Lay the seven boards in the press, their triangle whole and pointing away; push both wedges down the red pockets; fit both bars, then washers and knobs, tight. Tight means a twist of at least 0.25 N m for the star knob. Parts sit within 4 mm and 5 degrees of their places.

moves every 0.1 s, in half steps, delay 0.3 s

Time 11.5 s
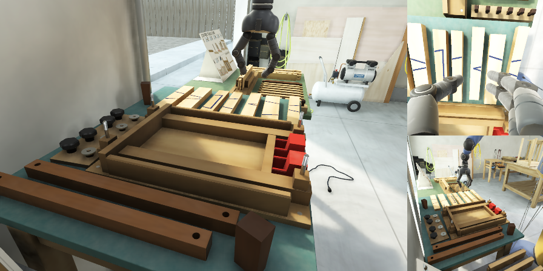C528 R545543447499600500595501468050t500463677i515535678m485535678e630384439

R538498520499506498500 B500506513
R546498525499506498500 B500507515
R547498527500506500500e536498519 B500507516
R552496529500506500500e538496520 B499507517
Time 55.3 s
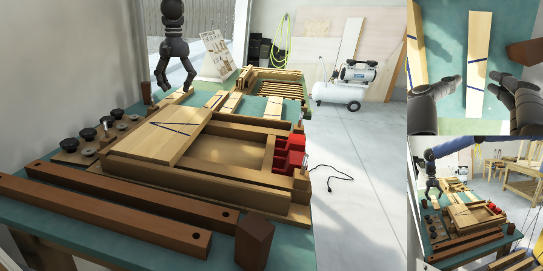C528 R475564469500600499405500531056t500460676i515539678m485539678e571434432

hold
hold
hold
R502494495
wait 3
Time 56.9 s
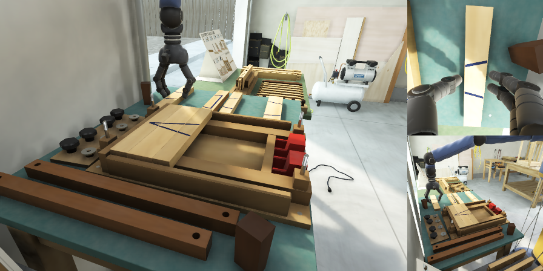C528 R474570468500600500405500531056t500460676i515539678m485539678e568438429

Rt500508500i500492500m500492500
R503498496t500511500i500488500m500489500
Rt500511500i500488500m500489500
Rt500503499i500499499m500499499
Rt500511496i500493497m500493497
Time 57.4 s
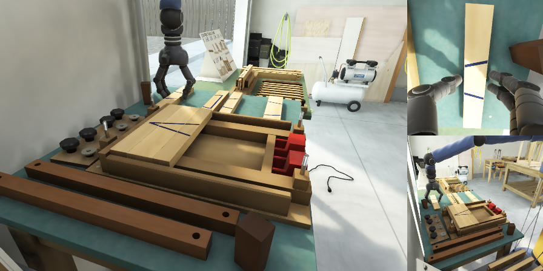C528 R474571468500600500405500531053t500461676i515537678m485537678e568439429

Rt500519493i500487495m500486495
Rt500520493i500484496m500484496
Rt500522493i500483496m500483496
hold
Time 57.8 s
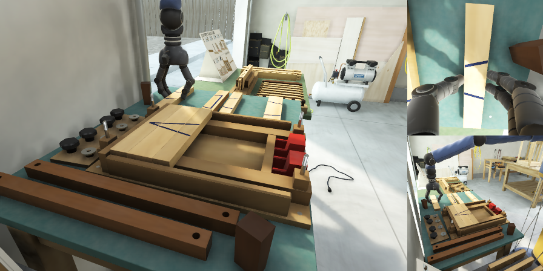C528 R474571468500600500405500531044t500466676i515533678m485533678e568439429

hold
R500490496
R500476496
R503454496
R504434498e496466505
R505420493500496500500
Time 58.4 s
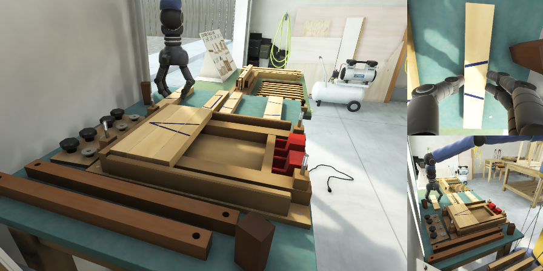C528 R474571468500600500405500531042t500468676i515532678m485532677e568439429

R506416481499486498500
R511424467499474498500
R515438449500458500500
R523456433500442500500
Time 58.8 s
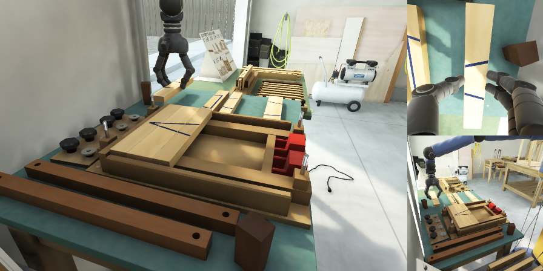C528 R474558468500600500405500530042t500468676i515532678m485532677e572430433

R529474419499430498500e520456512
R532484408499420498500e515456508
R534488400499414498500e515464506
R534490400499412498500e511470503
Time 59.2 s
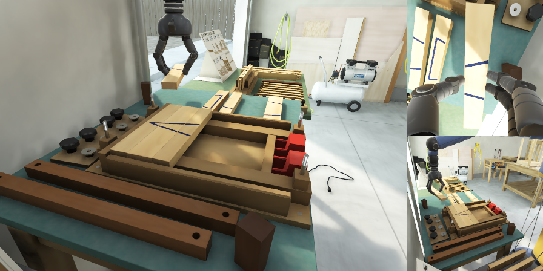C528 R478545457500600500400500499042t500468676i515532678m485532678e580418438

R534494400499412498500e507472501
R534490400499412498500e501470497
R534492400499412498500e497470495
R534492400499412498500e491472491
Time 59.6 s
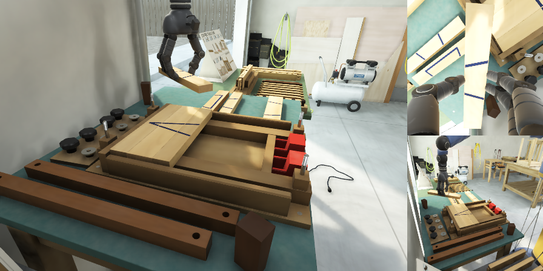C528 R486543437500600501421501439042t500468676i515532678m485532678e585408441

R533492398499412498500e487470489
R534492400499412498500e483472486
R534492400497412499500e494502497
R534492400497412499500e491508496
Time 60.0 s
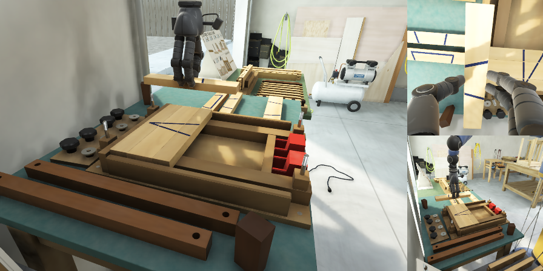C528 R494542415500600501478501402042t500468676i515532678m485532678e586400440

R535492401499412498500
R532496403499416498500
R528502410500424500500
R525514425500436500500e475514488
